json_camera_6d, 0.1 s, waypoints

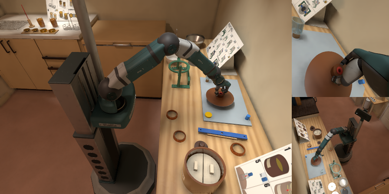R 490 -23 1125, 4 71 70, 96 -22 16, 23, tips 15 20 124, 14 72 125, 6 45 63. Base. Camera 872, -4 -71 -70
{"arm": {"position": [0.490, -0.023, 1.125], "rotation": [-0.269, -0.667, 0.695, 0.962, -0.219, 0.162], "gripper": 0.023, "thumb": [0.015, 0.020, 0.124], "index": [0.014, 0.072, 0.125], "middle": [0.006, 0.045, 0.063]}, "base": [0.000, 0.000, 0.000]}

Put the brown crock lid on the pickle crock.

{"arm": {"position": [0.467, -0.002, 1.078], "rotation": [-0.210, -0.678, 0.705, 0.977, -0.174, 0.123], "gripper": 0.007, "thumb": [0.017, 0.047, 0.117], "index": [0.018, 0.046, 0.117], "middle": [0.006, 0.045, 0.063]}, "base": [0.000, 0.000, 0.000]}
